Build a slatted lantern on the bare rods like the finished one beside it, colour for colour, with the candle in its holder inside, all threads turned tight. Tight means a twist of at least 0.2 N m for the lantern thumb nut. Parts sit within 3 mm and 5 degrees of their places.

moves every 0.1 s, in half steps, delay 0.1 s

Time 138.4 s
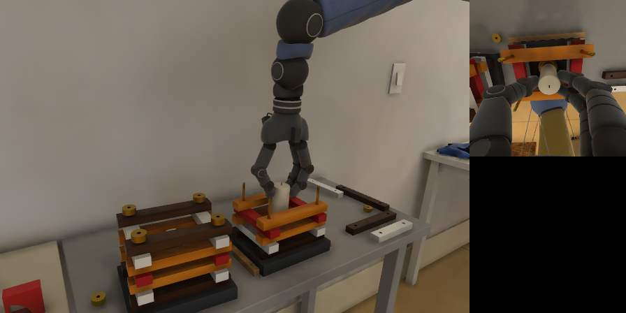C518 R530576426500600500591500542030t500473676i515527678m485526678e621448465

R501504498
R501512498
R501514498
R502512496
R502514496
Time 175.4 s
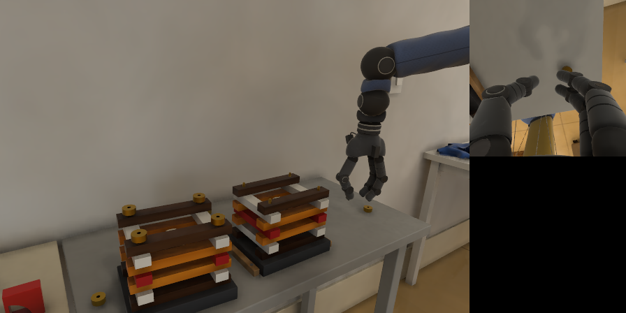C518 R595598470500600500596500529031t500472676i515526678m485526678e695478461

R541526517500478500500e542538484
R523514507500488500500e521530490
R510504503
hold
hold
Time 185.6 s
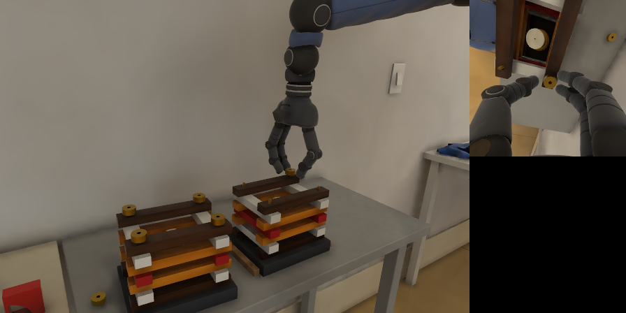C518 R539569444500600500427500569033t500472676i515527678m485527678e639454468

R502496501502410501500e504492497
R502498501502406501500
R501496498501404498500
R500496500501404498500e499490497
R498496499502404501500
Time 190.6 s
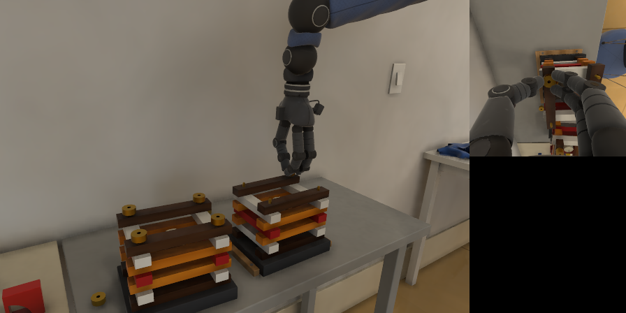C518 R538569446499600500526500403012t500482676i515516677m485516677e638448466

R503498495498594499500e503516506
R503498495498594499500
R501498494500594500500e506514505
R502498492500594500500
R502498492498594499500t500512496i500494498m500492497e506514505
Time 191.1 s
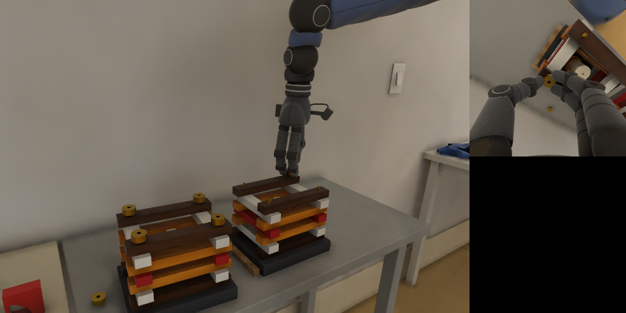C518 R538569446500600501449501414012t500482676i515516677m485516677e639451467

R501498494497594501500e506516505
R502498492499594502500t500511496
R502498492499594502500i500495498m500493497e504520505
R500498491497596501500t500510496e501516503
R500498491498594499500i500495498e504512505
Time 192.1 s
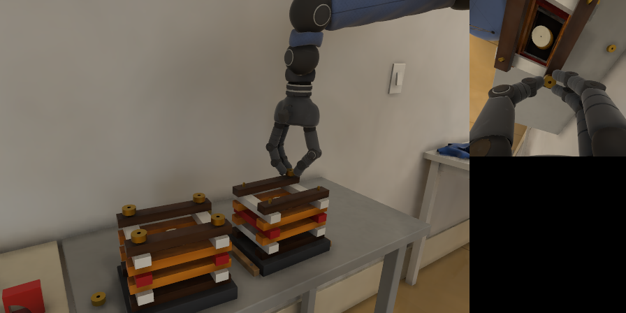C518 R539569444500600500426500567013t500482676i515518678m485519678e640457469

R500500496500522500500t500496500i500503500m500502500
Rt500494500i500506500m500505500
Rt500493501i500509500m500507500
Rm500507499
R499496497t500496501i500504501m500504500
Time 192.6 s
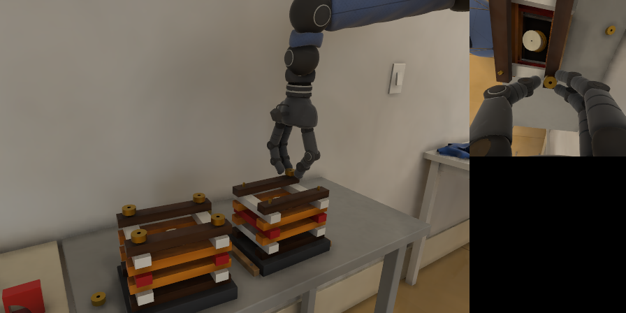C518 R539570444500600500439500579028t500475676i515525678m485525678e640458469

R499496497500498500500i500501500m500501500
R499494497500486500500e499474493
R501492498500468500500e498466490
R501490498500440500500e499476493
R503496499502418501500e500492496
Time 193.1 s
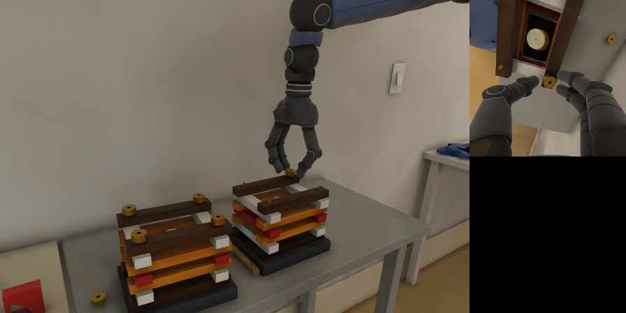C518 R539569444500600500421500561032t500472677i515527678m485527678e639452467

R502498501502408501500
R502498501500404500500e499496497
R500496500501404498500
R498496499503404499500e499488497
R499498497502404501500
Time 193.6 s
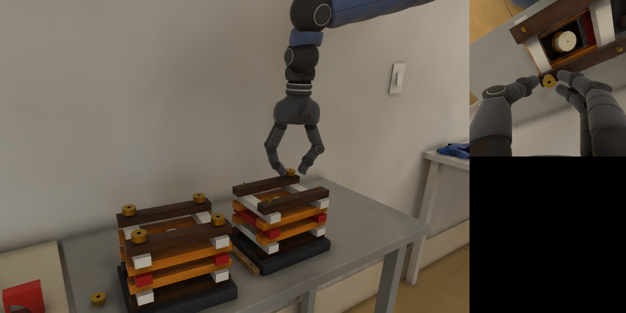C518 R539569445500600500403500476032t500472677i515527678m485527678e639449466

R499496497500408500500e499492497
R500498500501410498500
R498496499503410499500
R498496499502408501500
R498496499500406500500
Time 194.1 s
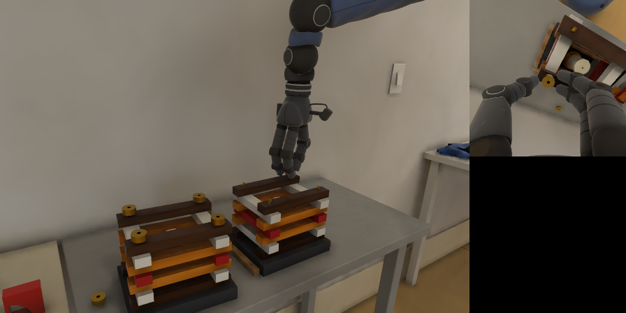C518 R538569445500600500448500415032t500472677i515527678m485527678e638447466

R498498499500404500500
R497498496502404501500e497492496
R497496496502404501500
R497496496503404499500
R497496496503404499500e493490496
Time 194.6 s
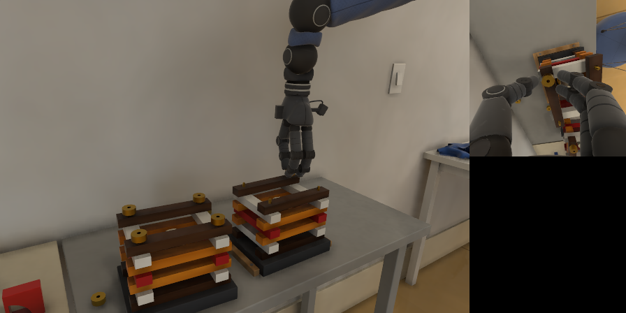C518 R538569445500600500535500406032t500472677i515527678m485527678e638445465

R497496496500404500500
R498496495500404500500e496490495
R498498495502404501500
R498498495502404501500e498486495
R501498494501404498500
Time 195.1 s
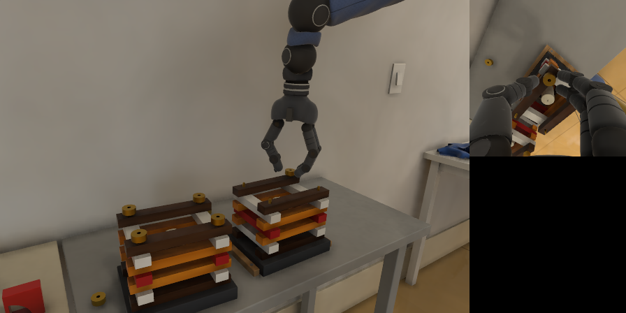C518 R537569445500600500595500470032t500472677i515527678m485527678e636441464

R501496494501404498500
R500496496500404500500e498490495
R502498496500406500500
R503496495502404501500e497488494
R503496495502404501500
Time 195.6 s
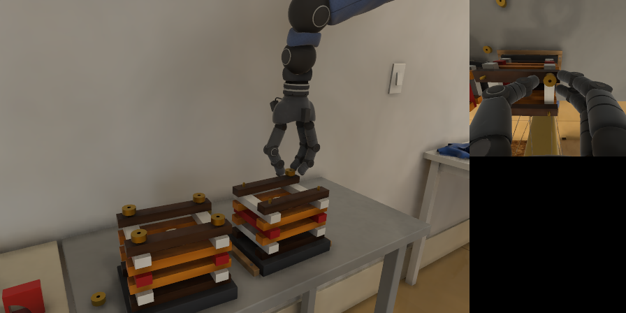C518 R537569444500600500583500556032t500472677i515527678m485527678e634437462

R503496495500404500500t500505500i500496500m500495500e498486495
R502498496500404500500i500490500m500489500
R502498496502406501500t500505500
R502498496502424501500t500505500i500496500m500495500e504512505
R502500496500448500500t500505500i500502500m500501500e511538517
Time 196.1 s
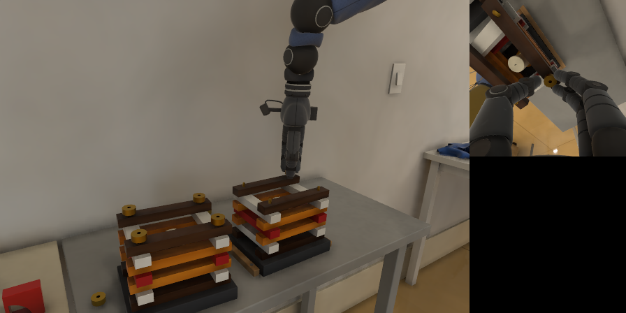C518 R538569444500600500503500600019t500478677i515520678m485519678e634433460

R499502497500472500500t500504499i500496499m500497499e511548522
R499500497500494500500t500509496i500491497m500491497e509540518
R497498496500532500500t500514493i500485495m500486495
R497498496500572500500t500510495i500491496m500489496
R497496496500590500500t500510496i500491497m500489496
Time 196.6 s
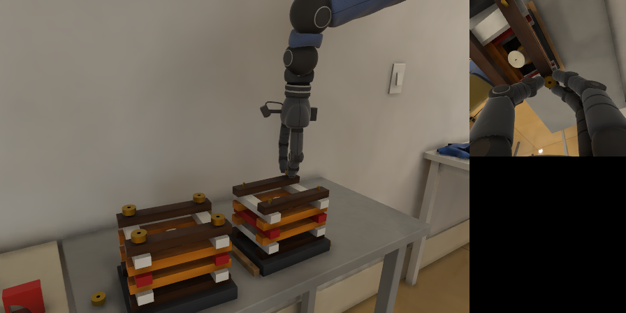C518 R538570444500600500516500599012t500483675i515517677m485518678e636442464

R497496496500594500500t500510496m500488496e503516506
R499496497500596500500t500513495i500488496m500486495
R499496497500598500500e503516506
R499496497499600502500
R499496497499602502500e505518507
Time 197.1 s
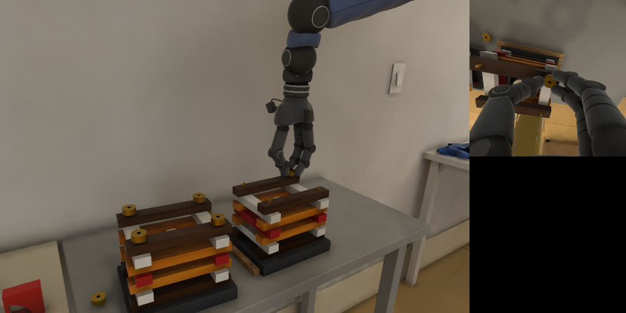C518 R537570445500600500582500557012t500483675i515517677m485517678e636445465

R501496498498600499500t500512496i500490497m500488496
R500496496498600499500e503516506
R500496496500600500500t500511495i500492497m500490496
R502498496500598500500t500510496m500491497e504502502
R502498496499596502500t500509496i500493497m500492497
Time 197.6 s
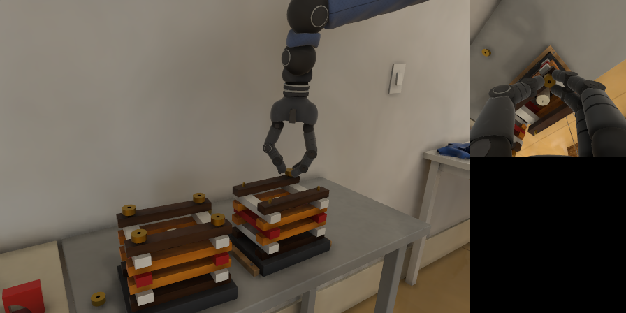C518 R537570445500600500595500468012t500482676i515517677m485516677e637449466

R502496496500592500500t500508497i500494498e505508503
R502498496498594499500m500493498
R502498496498596499500t500510496m500493497e504512505
R502496496497596501500
R503496495500594500500
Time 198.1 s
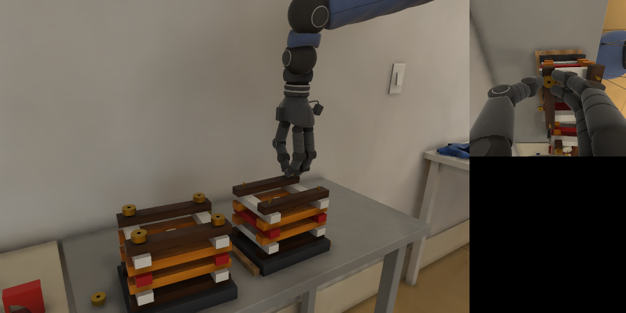C518 R538570446500600500536500407012t500481676i515516677m485516678e638450467

R503498495500594500500e504514505
R503498495500596500500
R503496495498598499500e506516505
R503498495497596501500
R503498495499594502500t500511495e507514504
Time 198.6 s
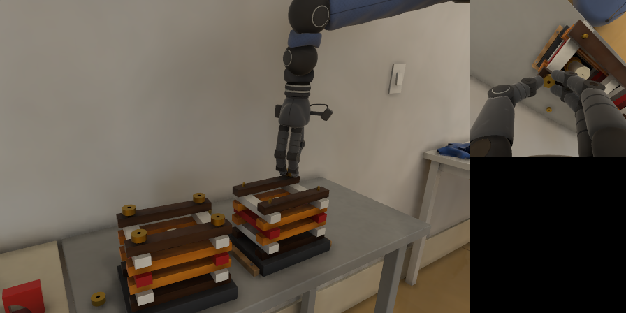C518 R538570446500600500451500413012t500481676i515516677m485516677e639453468

R504496493500596500500m500492497
R502496492498596499500t500511496i500494498
R502498492497596501500t500512495i500493497m500490496e503516504
R502496492499596502500e504510502
R500496491500596500500e503510504
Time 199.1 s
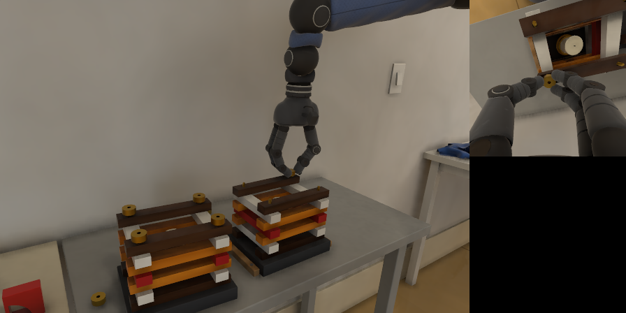C518 R539570445500600500400500491012t500482675i515516677m485516677e640456469

R500496491498596499500i500492497e500514504
R499496493498596499500t500509497i500494498m500493497e502516505
R499496493500594500500t500502499i500498499m500498499
R499496493499592502500t500499500i500501500m500501500e504512502
R499498493499564502500t500497500i500502500m500502500
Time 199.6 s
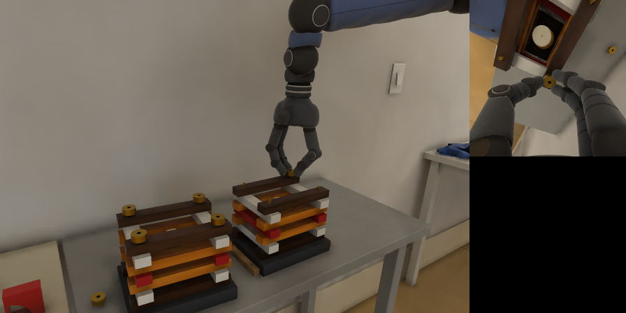C518 R539570445500600500424500565013t500482675i515517677m485518678e640459469

R500496496500528500500t500496500i500503500m500502500
Rt500495500i500505500m500504500
R499498497t500494501i500509500m500507500
Rt500494501m500508500
Rm500505500
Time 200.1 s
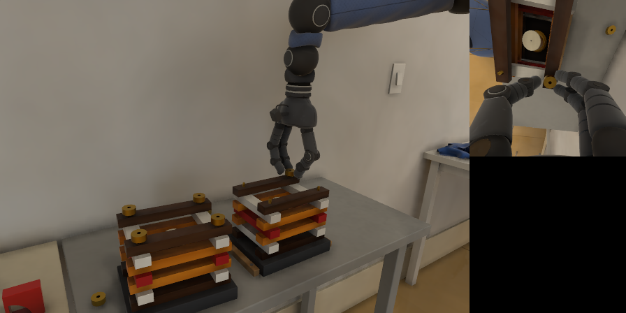C518 R538570444500600500439500579026t500475676i515524678m485524678e640459469

R500496496500498500500i500502500m500501500
R500494496500486500500e505480496
R501492498500470500500e500466491
R501492498500444500500e501478494
R501496498502420501500e502492496
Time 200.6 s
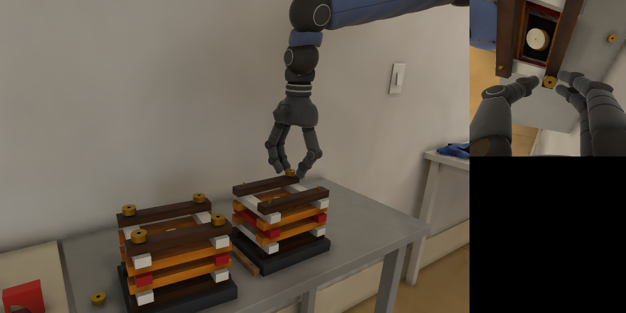C518 R538569444500600500422500562032t500472676i515527678m485527678e639454468

R502498501502408501500
R502496501502404501500e502492496
R502496501501404498500
R501498498501404498500e496494498
R498498499500404500500
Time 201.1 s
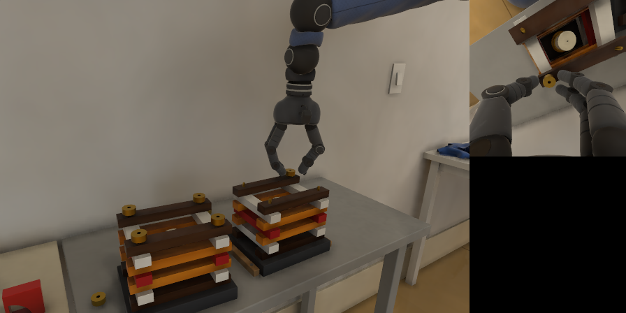C518 R539569445500600500401500487032t500472676i515527678m485527678e639451467

R498496499502404501500e502490496
R500496500502404501500
R498496499502406501500e497490496
R498498499501410498500
R499498497501410498500
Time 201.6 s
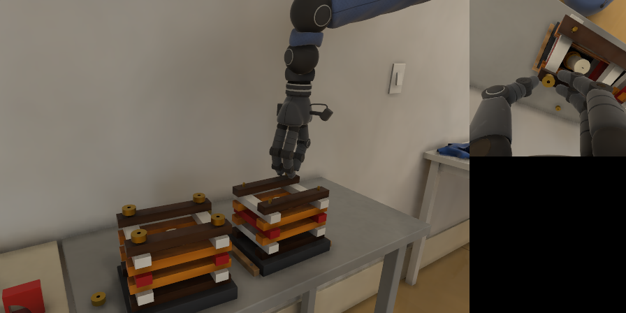C518 R538569446500600500456500410032t500472676i515527678m485527678e638447466

R497498496502408501500
R496496498502406501500
R497496496500406500500
R497496496500404500500
R497496496502404501500e497490496
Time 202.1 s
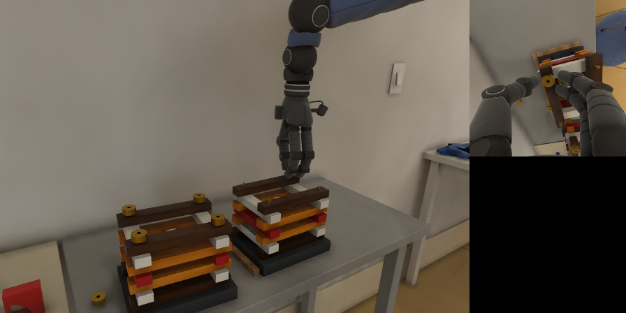C518 R538569445500600499542499409032t500472676i515527678m485527678e638447466

R497496496502404501500
R498496495503404499500
R500498496503404499500e496490495
R500498496502404501500
R500496496500404500500e498488495
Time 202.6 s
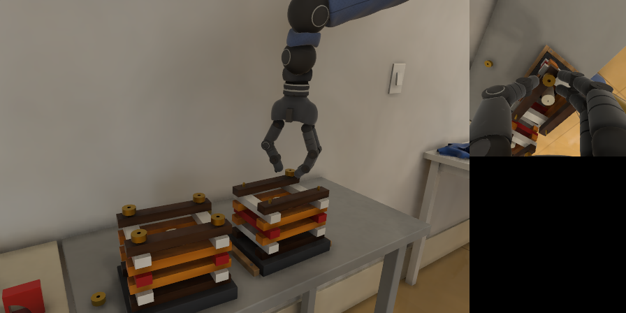C518 R537569445500600500595500468032t500472676i515527678m485527678e636443464

R501496494500406500500
R499496493502406501500e494490495
R501498494502404501500
R502496496500404500500e497488494
R504498497501404498500
